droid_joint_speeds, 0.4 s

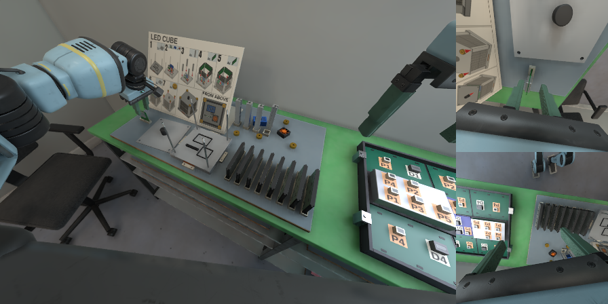R joints 11 138 42 115 136 -82 48, 400 -246 1106, 0 0 -100, 0 100 0, 110. L joints 125 32 -104 49 82 -82 84, 696 412 887, 12 30 -95, -92 40 1, 32. Torso joints 364. Base. Head 6 51. Camera 205 8 1260, 63 7 -77, 10 -99 0

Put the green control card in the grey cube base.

[0.00, 0.00, 0.00, 0.00, 0.00, 0.00, 0.00, 0.00, -0.08, -0.16, 0.02, -0.38, 0.00, 0.04, -0.12, 0.71, 0.000, 0.000, 0.000, 0.000, 0.00, 0.00]
